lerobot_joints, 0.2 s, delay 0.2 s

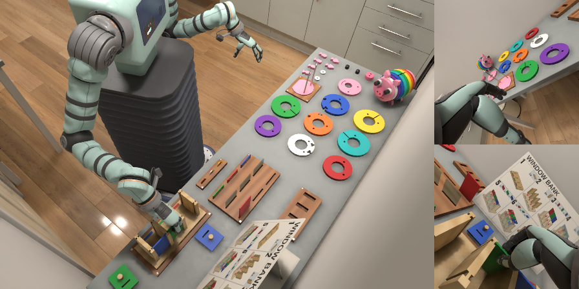R joints -18 25 31 114 54 -80 24, 292 -522 104, 1 -3 -100, 93 -37 2, 0, tips 13 34 105, 18 46 105, 4 46 106. L joints -8 6 -8 135 33 -106 41, 341 216 139, 0 0 -100, -100 0 0, 81, tips 13 10 103, 18 -89 104, 3 -90 105. Torso joints 341. Base. Camera 535 -814 1023, -18 54 -82, 96 28 -3
{"right_j1.pos": -18.1, "right_j2.pos": 24.9, "right_j3.pos": 31.2, "right_j4.pos": 113.7, "right_j5.pos": 54.3, "right_j6.pos": -80.2, "right_j7.pos": 23.6, "right_grip.pos": 0, "right_thumb_x.pos": 12.6, "right_thumb_y.pos": 33.8, "right_thumb_z.pos": 104.6, "right_index_x.pos": 18.1, "right_index_y.pos": 46.1, "right_index_z.pos": 105.2, "right_middle_x.pos": 3.9, "right_middle_y.pos": 45.9, "right_middle_z.pos": 105.6, "left_j1.pos": -8.2, "left_j2.pos": 5.6, "left_j3.pos": -7.5, "left_j4.pos": 134.8, "left_j5.pos": 33.4, "left_j6.pos": -105.8, "left_j7.pos": 41.0, "left_grip.pos": 100, "left_thumb_x.pos": 12.7, "left_thumb_y.pos": 10.3, "left_thumb_z.pos": 103.3, "left_index_x.pos": 17.8, "left_index_y.pos": -89.0, "left_index_z.pos": 104.3, "left_middle_x.pos": 3.4, "left_middle_y.pos": -89.5, "left_middle_z.pos": 105.2, "t1.pos": 340.6, "forward.pos": 0.0, "left.pos": 0.0, "turn_left.pos": 0.0}

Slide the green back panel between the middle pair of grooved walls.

{"right_j1.pos": -18.0, "right_j2.pos": 24.3, "right_j3.pos": 31.1, "right_j4.pos": 113.1, "right_j5.pos": 53.6, "right_j6.pos": -79.2, "right_j7.pos": 22.6, "right_grip.pos": 0, "right_thumb_x.pos": 12.6, "right_thumb_y.pos": 38.8, "right_thumb_z.pos": 103.6, "right_index_x.pos": 18.1, "right_index_y.pos": 43.1, "right_index_z.pos": 104.2, "right_middle_x.pos": 3.9, "right_middle_y.pos": 43.8, "right_middle_z.pos": 104.6, "left_j1.pos": -8.1, "left_j2.pos": 5.6, "left_j3.pos": -7.5, "left_j4.pos": 134.9, "left_j5.pos": 33.5, "left_j6.pos": -106.0, "left_j7.pos": 41.0, "left_grip.pos": 100, "left_thumb_x.pos": 12.7, "left_thumb_y.pos": 10.3, "left_thumb_z.pos": 103.3, "left_index_x.pos": 17.8, "left_index_y.pos": -89.0, "left_index_z.pos": 104.3, "left_middle_x.pos": 3.4, "left_middle_y.pos": -89.5, "left_middle_z.pos": 105.2, "t1.pos": 340.3, "forward.pos": 0.0, "left.pos": 0.0, "turn_left.pos": 0.0}
